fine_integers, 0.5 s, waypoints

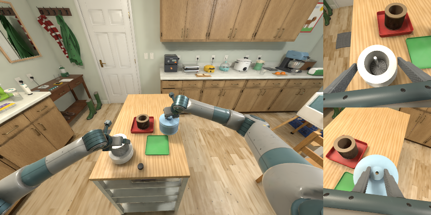R 714 -227 196, 59 1 -81, 2 -100 0, 40. L 621 138 133, 55 -11 -83, -19 -98 0, 128. Base. Camera 142 -23 703, 79 -20 -58, -25 -97 0
71374,-22667,19569,-29807,-243,-9671,4021,62101,13826,13265,29353,-2783,9087,12773,0,0,0

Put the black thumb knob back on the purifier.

68422,-10158,25371,-29090,-3113,-9411,31,58393,22915,19104,28955,-3703,9272,12773,-3,-4,0
